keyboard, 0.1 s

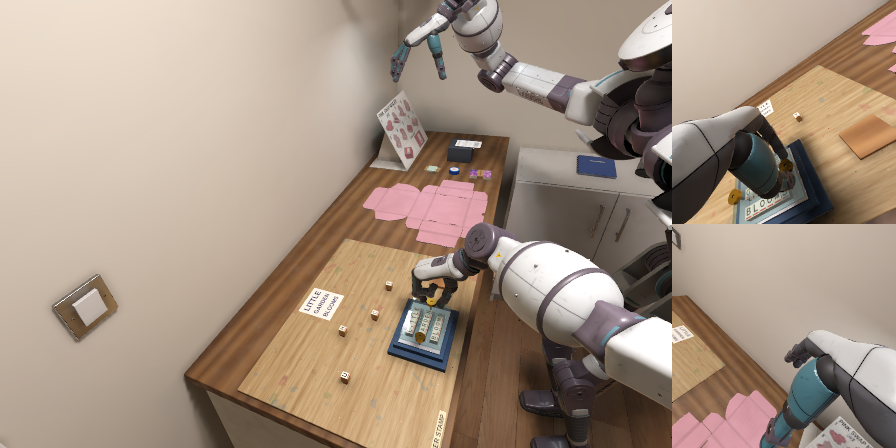R 239 269 1203, 0 100 0, -98 0 18, 119, tips 21 -14 152, 30 130 154, 6 130 155. L 191 707 670, 0 100 0, 91 0 -42, 12, tips 21 -35 153, 24 -80 154, 9 -54 88. Base. Camera 1644, -5 56 83, 100 8 0

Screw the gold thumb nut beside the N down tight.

L> x12 thumb -1 -2 0 index 1 3 0
